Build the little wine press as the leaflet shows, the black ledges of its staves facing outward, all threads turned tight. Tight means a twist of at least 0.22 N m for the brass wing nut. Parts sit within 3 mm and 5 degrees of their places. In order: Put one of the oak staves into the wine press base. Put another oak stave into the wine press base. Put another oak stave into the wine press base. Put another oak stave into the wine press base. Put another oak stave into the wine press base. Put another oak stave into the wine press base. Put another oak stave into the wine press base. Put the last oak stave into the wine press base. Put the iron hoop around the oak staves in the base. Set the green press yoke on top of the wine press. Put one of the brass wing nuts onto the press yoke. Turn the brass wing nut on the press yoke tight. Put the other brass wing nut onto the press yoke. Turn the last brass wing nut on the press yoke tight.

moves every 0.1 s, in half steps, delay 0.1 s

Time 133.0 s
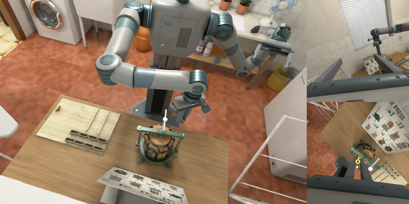C553 R554691366499600501407500463017e473635387 L650637417446507416418516555128e679714495

hold
hold
hold
hold
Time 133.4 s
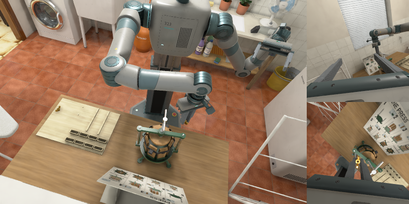C553 R557692366500600500408500462017e475636387 L649637417446507416418516555128e679714495

hold
R498498504
hold
hold
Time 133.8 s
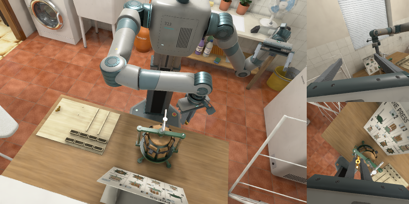C553 R557692366500600500408500462017e475636387 L650637417446507416418516555128e679714495

hold
hold
hold
R524536499500496500500
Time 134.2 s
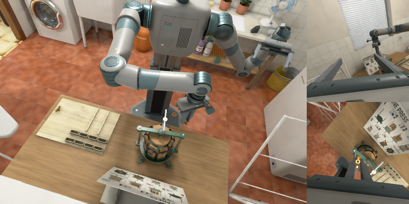C553 R557692366500600500408500462017e475636387 L650637417446507416418516555128e679714495

R545576497500494500500
R545612497500494500500
R525622497
R507612500499498498500
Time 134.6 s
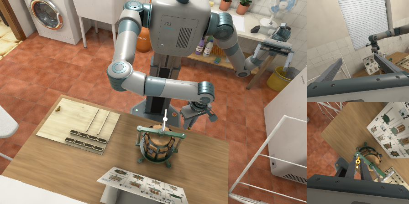C553 R564706365499600501409500459017e481642387 L650637417446507416418516555128e679714495

R497592502499498498500
R495554504
R498524504
hold
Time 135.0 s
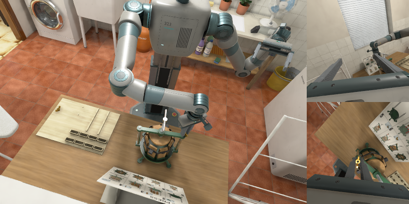C553 R564721365500600501409500458017e482652388 L649637417446507416418516555128e679714495

hold
hold
hold
hold
hold
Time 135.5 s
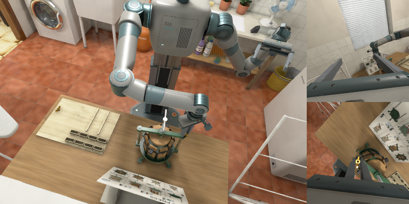C553 R564722365500600500409500458017e482653388 L650637417446507416418516555128e679714495

hold
R497496502
hold
hold
R497498502
R497498502
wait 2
R495506504
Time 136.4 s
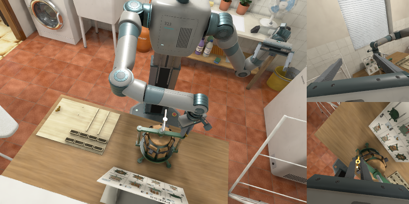C553 R564721365500600500409500458017e482653388 L650637417446507416418516555128e679714495

R495512504
R495516504
R498514504499508498500
R498510504499546498500
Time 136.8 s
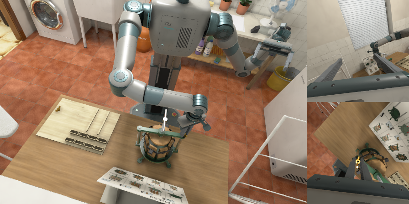C553 R563723365500600500409500458017e481654388 L650637417446507416418516555128e679714495

R497506502498590501500
R496504501500620500500
R496504501500630500500
R496504501500634500500
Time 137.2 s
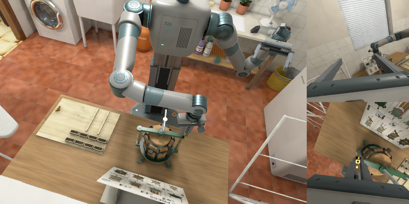C553 R564724365500600500400500501017e481656389 L650637417446507416418516555128e679714495

R496504501500636500500
R496504501500636500500
R496504501500628500500
R496504501500588500500
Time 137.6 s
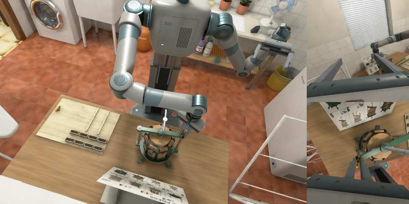C553 R564724365500600500425500567017e482660390 L650637417446507416418516555128e679714495

R496504501500546500535
hold
hold
hold
